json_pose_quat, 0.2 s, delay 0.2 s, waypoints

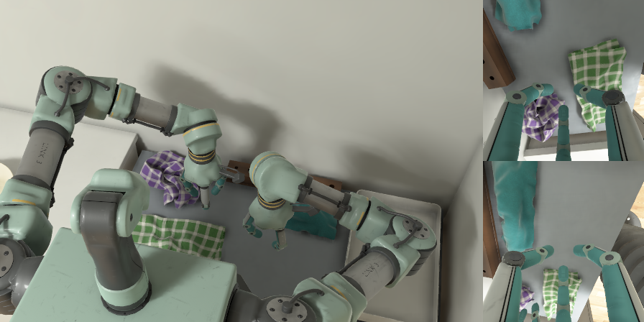R 420 -136 99, 8 0 -100, -93 36 -8, 36, tips 0 -26 146, 23 13 147, -22 13 147. L 493 39 94, 0 0 -100, -94 -33 0, 37, tips 0 27 147, 23 -14 147, -23 -13 147. Camera -302 -239 1205, 63 15 -76, 24 -97 0
{"right": {"position": [0.420, -0.136, 0.099], "rotation": [0.033, -0.567, 0.822, -0.024], "gripper": 0.036, "thumb": [0.000, -0.026, 0.146], "index": [0.023, 0.013, 0.147], "middle": [-0.022, 0.013, 0.147]}, "left": {"position": [0.493, 0.039, 0.094], "rotation": [0.002, -0.815, 0.580, -0.001], "gripper": 0.037, "thumb": [0.000, 0.027, 0.147], "index": [0.023, -0.014, 0.147], "middle": [-0.023, -0.013, 0.147]}}

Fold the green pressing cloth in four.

{"right": {"position": [0.421, -0.182, 0.099], "rotation": [0.011, -0.522, 0.853, -0.009]}, "left": {"position": [0.452, 0.023, 0.085], "rotation": [0.002, -0.820, 0.573, -0.001], "thumb": [0.000, 0.026, 0.147], "middle": [-0.024, -0.014, 0.147]}}
